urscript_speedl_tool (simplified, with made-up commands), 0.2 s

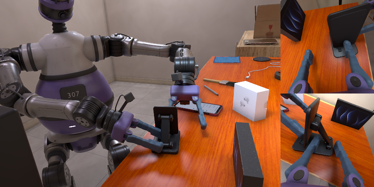R 20 331 498, 90 38 -22, -24 0 -97, 43. L 102 321 555, -16 62 -77, -98 0 20, 91. Camera 360, -3 36 93, 100 9 0

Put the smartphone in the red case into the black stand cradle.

right: speedl(in_tool([-0.002, 0.000, -0.015, 0.00, 0.00, 0.00]), a=5)
right: rq_move(145)
left: speedl(in_tool([0.001, -0.002, -0.089, 0.01, -0.03, -0.02]), a=5)
left: rq_move(24)
